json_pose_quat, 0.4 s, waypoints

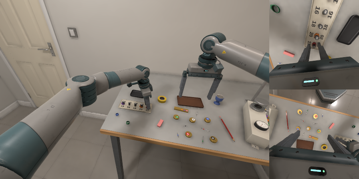R 689 -220 1063, 0 0 -100, 0 100 0, 128. L 783 13 877, 6 -18 -98, 95 31 0, 34. Camera 145 11 1467, 80 11 -59, 14 -99 0
{"right": {"position": [0.689, -0.220, 1.063], "rotation": [0.001, -0.001, -1.000, 0.000], "gripper": 0.128}, "left": {"position": [0.783, 0.013, 0.877], "rotation": [0.076, 0.583, 0.807, -0.054], "gripper": 0.034}}

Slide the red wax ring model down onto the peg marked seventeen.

{"left": {"position": [0.770, 0.018, 0.940]}}
